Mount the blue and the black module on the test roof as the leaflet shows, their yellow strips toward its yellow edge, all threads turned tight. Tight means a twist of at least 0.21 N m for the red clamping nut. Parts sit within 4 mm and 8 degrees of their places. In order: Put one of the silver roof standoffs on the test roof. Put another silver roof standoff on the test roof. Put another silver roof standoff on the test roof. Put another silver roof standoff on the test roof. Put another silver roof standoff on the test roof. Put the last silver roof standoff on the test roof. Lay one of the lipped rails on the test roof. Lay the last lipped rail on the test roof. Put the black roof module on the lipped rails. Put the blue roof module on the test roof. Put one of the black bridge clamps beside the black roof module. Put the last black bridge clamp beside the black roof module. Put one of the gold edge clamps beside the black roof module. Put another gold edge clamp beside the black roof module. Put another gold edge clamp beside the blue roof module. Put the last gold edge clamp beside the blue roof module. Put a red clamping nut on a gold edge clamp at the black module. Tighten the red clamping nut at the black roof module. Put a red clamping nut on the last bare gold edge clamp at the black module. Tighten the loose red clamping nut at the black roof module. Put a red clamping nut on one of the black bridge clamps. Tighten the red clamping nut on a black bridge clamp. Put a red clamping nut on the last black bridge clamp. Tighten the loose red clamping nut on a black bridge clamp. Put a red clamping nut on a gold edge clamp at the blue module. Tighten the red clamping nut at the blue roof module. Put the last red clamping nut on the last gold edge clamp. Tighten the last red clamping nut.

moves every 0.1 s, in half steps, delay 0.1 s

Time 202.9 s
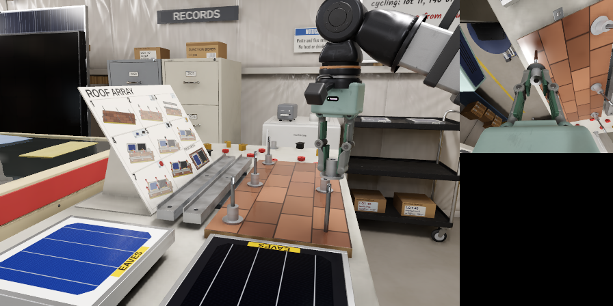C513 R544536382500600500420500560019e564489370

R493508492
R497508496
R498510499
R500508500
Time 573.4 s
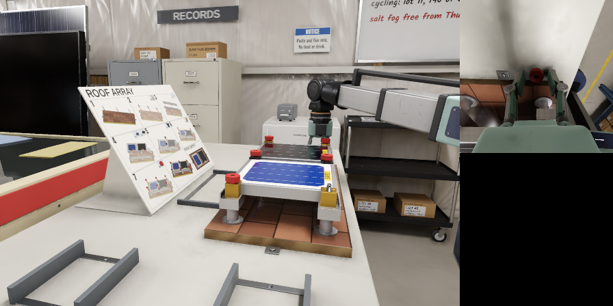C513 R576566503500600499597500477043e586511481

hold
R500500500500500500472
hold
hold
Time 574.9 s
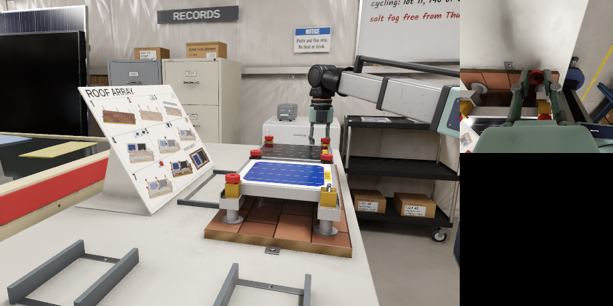C513 R576552503500600500597500477026e586502481

R485410434500482500500
R477446400500472500500
R472478375500464500500
R468492362500460500500
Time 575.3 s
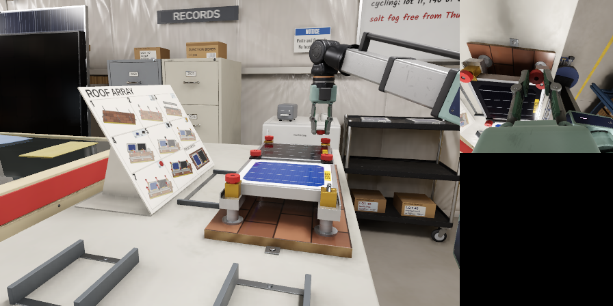C513 R573537492500600500599500488026e584488473

R468500357500460500500
R466500356500460500500
R466502356498460499500
R466502356498458499500
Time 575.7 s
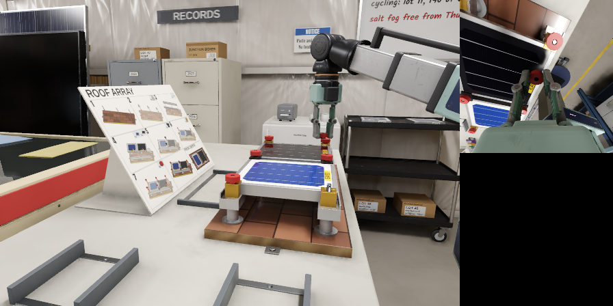C513 R568537468500600501599500511025e581488451

R466502356497458501500
R468500357499458502500
R468502357497460501500
R467502359497460501500
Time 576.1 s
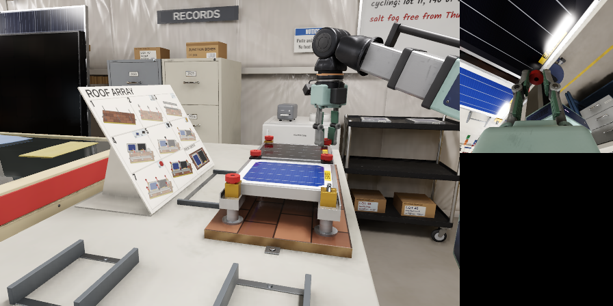C513 R562537445500600501594500535025e577489429

R465502358498460499500
R466500356500458500500
R466500356499458502500
R468502357499460502500
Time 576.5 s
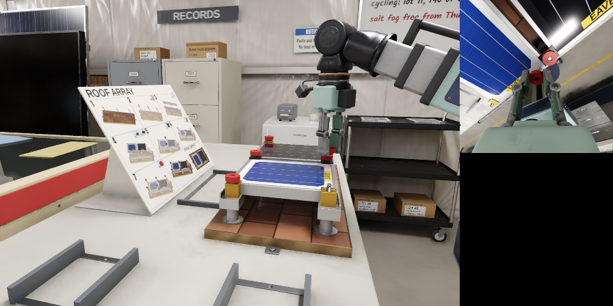C513 R556537421501600501583499556025e574490408

R467502359497460501500
R465500358498460499500
R467500359498460499500
R468500366497462501500
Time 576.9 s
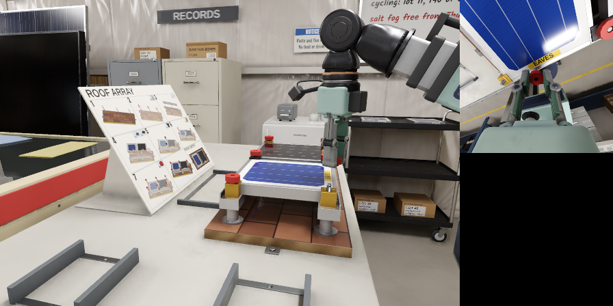C513 R551537397500600501568499573025e571490388

R474502392497470501500
R481500423497478501500
R489500456
R494500477
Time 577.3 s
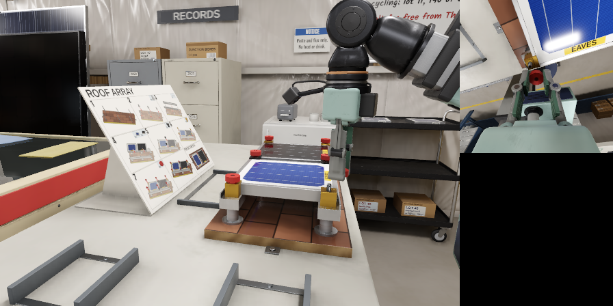C513 R547538380500600500554500584025e568491373

R496500491500496500500
R497500496500498500500
hold
hold
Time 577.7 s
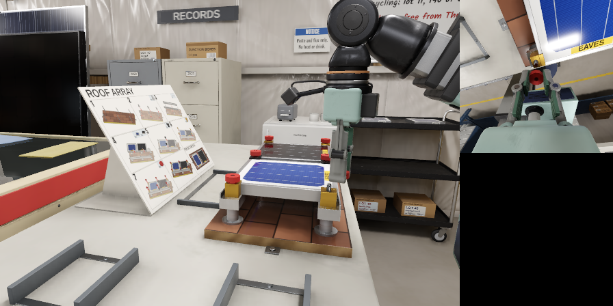C513 R546538378500600500553500585025e568491370

hold
R493500505
R484502510
R479504514
R479504514
R486506509
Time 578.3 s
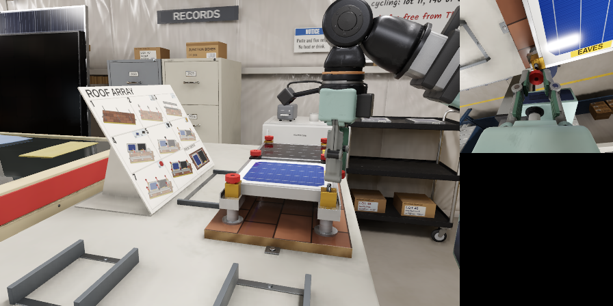C513 R544538379500600500553500585025e566491372

R493508505
R497508501
R500508500
R500508500
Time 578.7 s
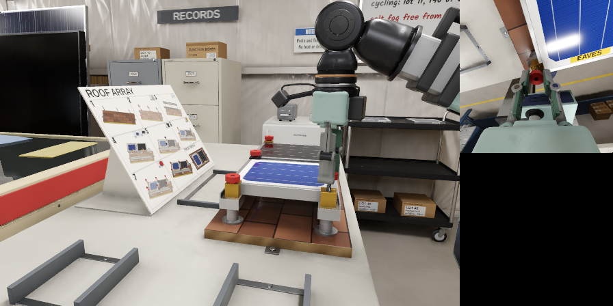C513 R542539380500600500553500585025e564492373

R500510500
R500512500
R500512500
R500512500
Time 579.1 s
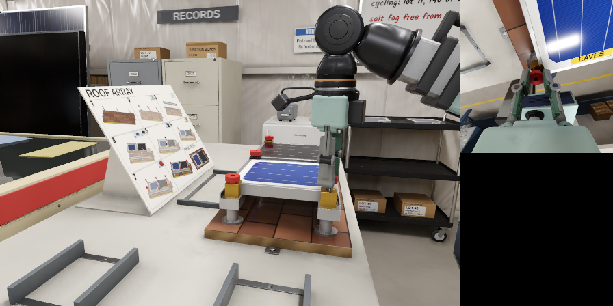C513 R542541380500600500553500585025e564493373

R500510500
R500508500
hold
hold
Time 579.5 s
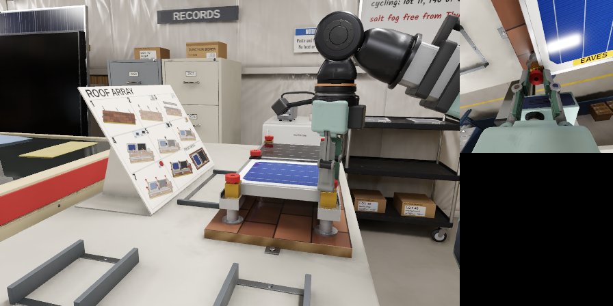C513 R543542380500600500553500585025e564495372

R499502502500544500500
R499502502500586500500
R499502502500620500500
R498502499500632500500
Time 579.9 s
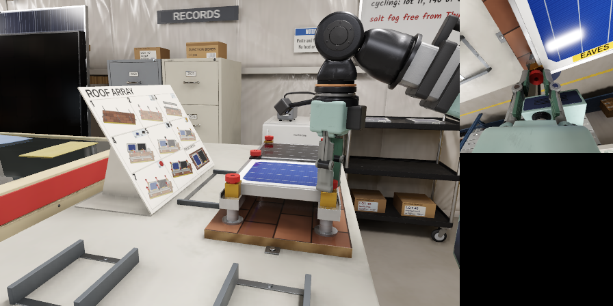C513 R543542380500600500568500573025e564495373

R498502499500636500500
R498502499500638500500
R497502501500638500500
R497502501500638500500
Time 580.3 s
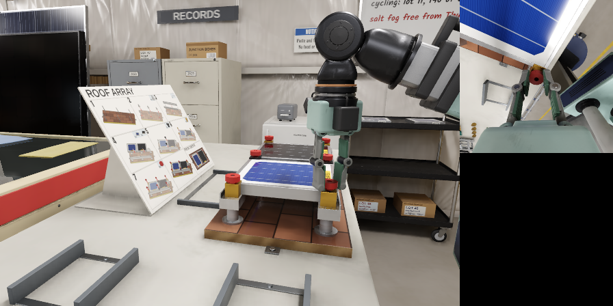C513 R543542380500600500600500507025e564495373

R497502501500638500500
R496502500500638500500
R496500500500638500500
R496500500500638500500
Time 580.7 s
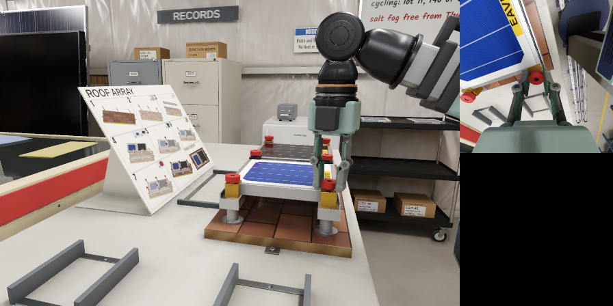C513 R543542380500600500575500434025e565495373

R496500500500638500500
R496500500500638500500
R495500502500638500500
R495500502500638500500
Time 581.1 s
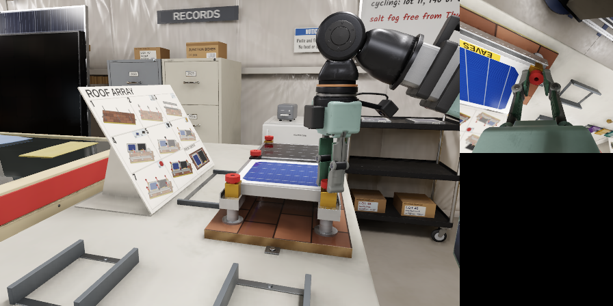C513 R543542380500600500507500400025e565495372

R495500502500638500500
R495500502500638500500
R496500503500636500500
R496500503502636501500
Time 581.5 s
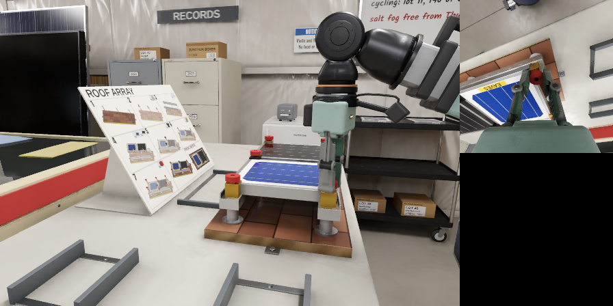C513 R543543380500600500435500424025e564495372

R496500503502638501500
R496500503502638501500
R496500503502638501500
R496500503502638501500
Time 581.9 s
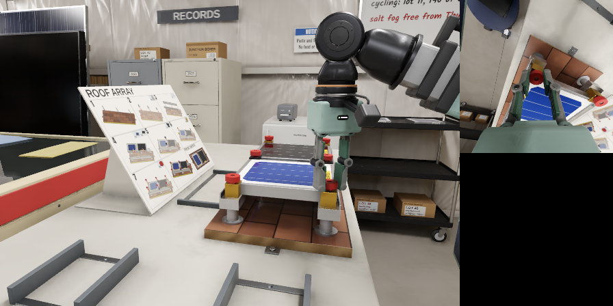C513 R543543380500600500400500492025e564495372

R498500504500638500500
R498500504500638500500
R498500504500638500500
R498500504500638500500
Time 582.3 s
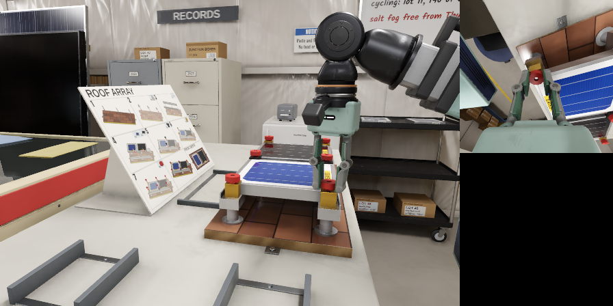C513 R543543380500600500424500564025e565495372

R498500504500638500500
R499500502501632498510
R499500502501594498509
R499500502500552500500
